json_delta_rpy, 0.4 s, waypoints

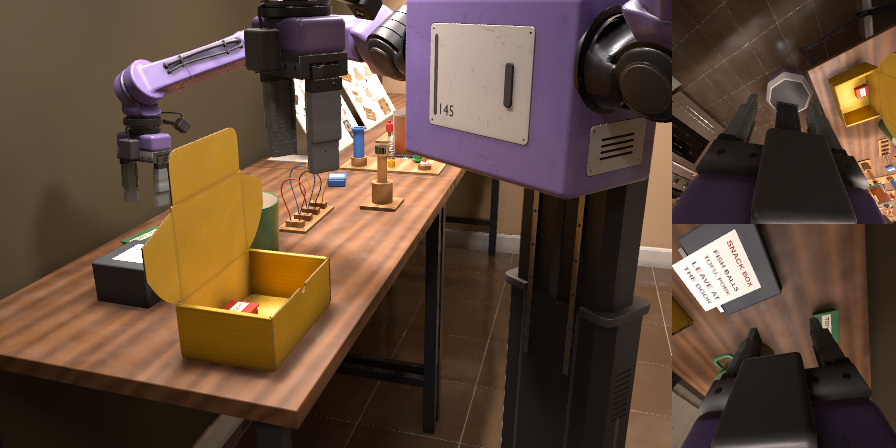R 454 -541 145, 9 5 -100, 46 -89 0, 70. L 479 138 364, 0 0 -100, 0 -100 0, 70. Base. Camera 776 693 508, -49 -81 -33, -85 52 -3

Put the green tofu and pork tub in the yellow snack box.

{"right": {"position": {"x": -29.6, "y": -116.8, "z": -47.8}, "rotation": {"roll": -0.3, "pitch": 0.0, "yaw": 0.4}}, "left": {"position": {"x": 0.0, "y": 0.1, "z": -0.1}}}
